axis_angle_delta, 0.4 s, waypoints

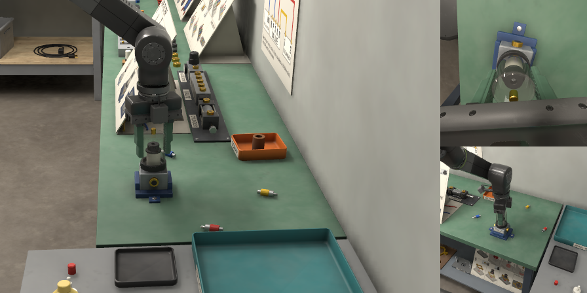R 528 -107 96, 0 0 -100, 97 25 0, 50. Base. Camera 395 -1542 752, 17 90 -41, 98 -17 4

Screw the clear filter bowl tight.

position: -0.1 0.1 0.1; rotation: 0.00 0.00 -1.00 50.6; gripper: 4.0
base: 0.0 0.0 0.0
